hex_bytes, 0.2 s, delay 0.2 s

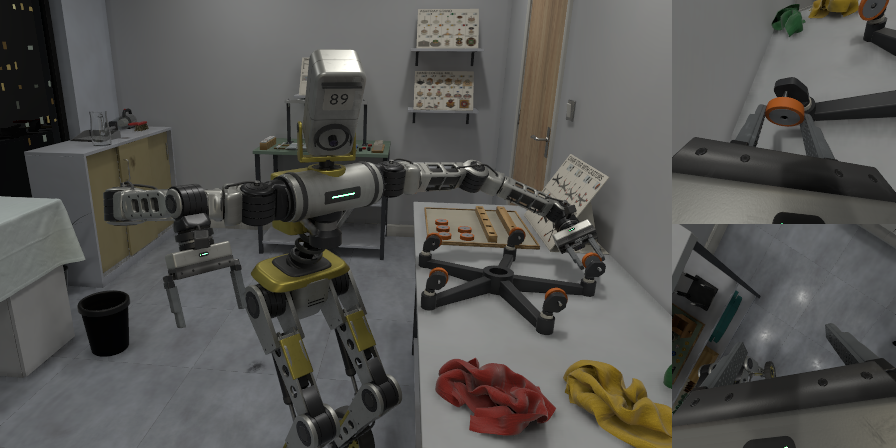R -227 451 865, 23 93 -30, -79 0 -61, 110. L 728 553 1379, 14 43 -89, -86 50 10, 49. Base. Camera 634, 0 31 95, 100 0 0

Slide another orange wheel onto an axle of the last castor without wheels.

800800800800800800000800800800800800800A59800800800
